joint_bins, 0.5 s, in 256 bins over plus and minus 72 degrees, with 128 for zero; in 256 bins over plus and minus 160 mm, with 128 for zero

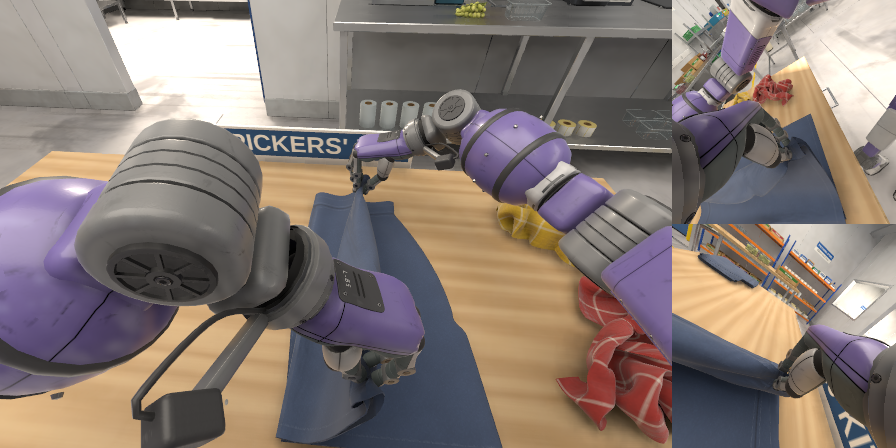R joints 81 42 -41 63 99 -62 -58, 640 -239 887, 15 22 -96, 54 80 27, 1, tips 16 34 125, 22 51 126, 2 49 126, -13 47 121. L joints 90 15 -62 132 77 -88 7, 268 -86 986, 1 5 -100, 18 98 5, 0, tips 16 -44 123, 22 -60 125, 4 -58 125, -13 -55 121. Torso joints 408. Base. Head -19 45. Camera 171 -26 1290, 67 -23 -71, -33 -95 0

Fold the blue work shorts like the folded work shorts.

121 128 137 123 139 127 111 0 128 128 128 128 128 128 128 128 128 128 128 128 127 113 114 120 114 128 134 0 128 128 128 128 128 128 128 128 128 128 128 128 128 128 128 128 128 128
